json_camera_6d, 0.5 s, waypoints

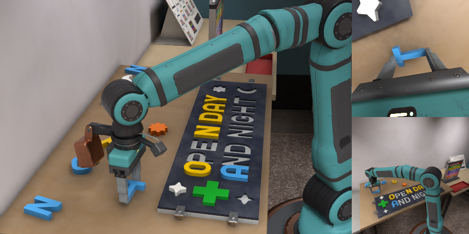R -108 166 1133, 1 88 47, -29 45 -84, 69. Base. Camera 718, 0 -88 -47
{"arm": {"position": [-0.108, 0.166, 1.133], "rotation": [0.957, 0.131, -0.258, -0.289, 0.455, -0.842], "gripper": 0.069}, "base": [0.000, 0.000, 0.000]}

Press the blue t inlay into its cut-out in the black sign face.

{"arm": {"position": [-0.048, 0.091, 1.195], "rotation": [1.000, -0.008, 0.002, 0.005, 0.473, -0.881], "gripper": 0.059}, "base": [0.000, 0.000, 0.000]}
